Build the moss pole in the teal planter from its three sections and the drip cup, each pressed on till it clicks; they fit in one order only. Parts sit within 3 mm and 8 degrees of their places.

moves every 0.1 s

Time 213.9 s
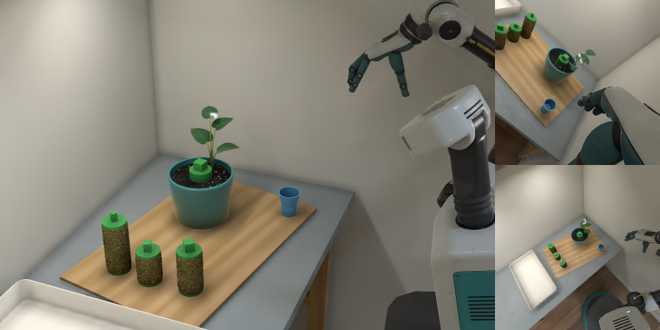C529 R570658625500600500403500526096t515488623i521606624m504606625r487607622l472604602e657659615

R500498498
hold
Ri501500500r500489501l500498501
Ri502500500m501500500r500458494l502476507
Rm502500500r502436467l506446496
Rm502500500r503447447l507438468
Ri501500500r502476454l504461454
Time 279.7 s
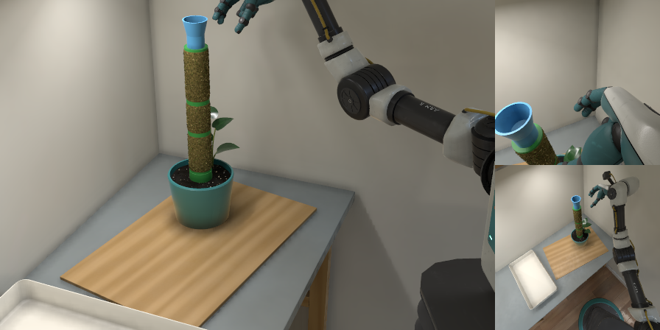C529 R486627648445576466448500586076t515501625i524592625m506593625r490540566l479539559e559647596

done
